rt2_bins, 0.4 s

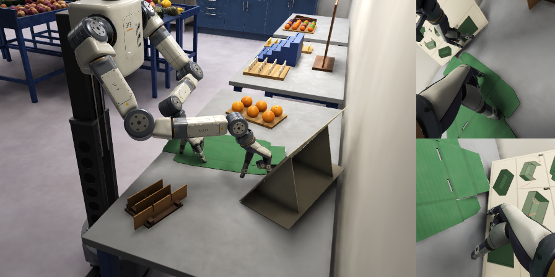R 672 -207 886, 6 -25 -97, 82 57 -9, 71, tips 15 -13 123, 19 103 125, 6 44 75, -10 40 66, -22 39 60. L 407 -125 863, 4 12 -99, -94 34 0, 71, tips 16 12 123, 16 -104 124, 6 -44 74, -10 -40 66, -22 -39 60. Base. Camera 700 -1263 1624, -17 85 -50, 97 22 4

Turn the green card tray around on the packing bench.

0 145 120 129 128 128 128 64 128 128 128 127 130 126 128 128 128 128 128 128 128 128 128 128 128 128 128 128 128 108 127 129 128 127 127 128 128 128 128 128 128 128 128 128 128 128 128 128
